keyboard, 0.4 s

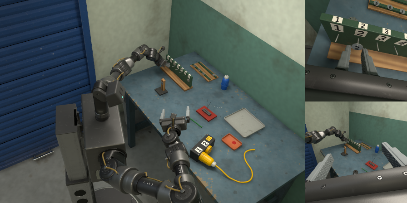R 140 1083 1064, 14 7 99, 95 -30 -11, 110. L 149 1450 1913, 59 71 38, 54 0 -84, 24. Base. Camera 1531, 2 69 72, 100 -3 0

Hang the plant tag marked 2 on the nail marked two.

L> d2 f2 w2 x4
